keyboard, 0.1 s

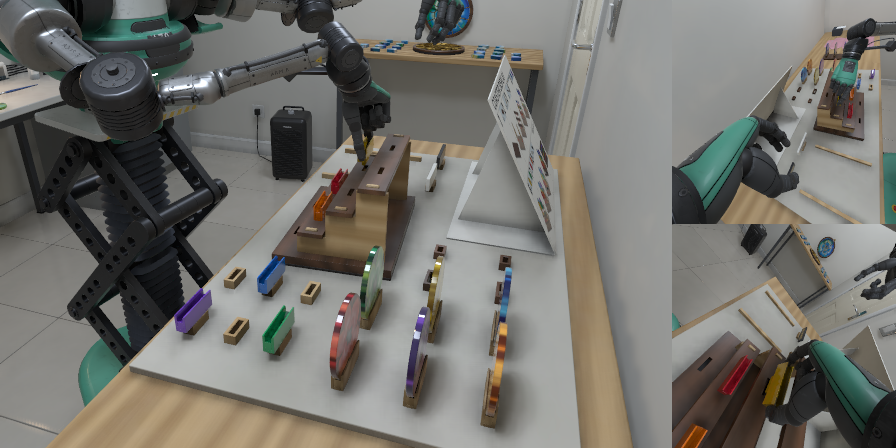R 58 338 969, 20 98 -5, 25 0 97, 43, tips 15 7 124, 15 86 125, 6 45 63, -10 42 56, -22 42 51. L 206 186 1289, -34 92 -17, -45 0 89, 40, tips 15 -19 125, 23 -74 125, 6 -74 125, -10 -40 66, -22 -39 59. Base. Camera 501, 0 46 89, 100 -1 0

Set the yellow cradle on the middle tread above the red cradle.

R> f1 x15
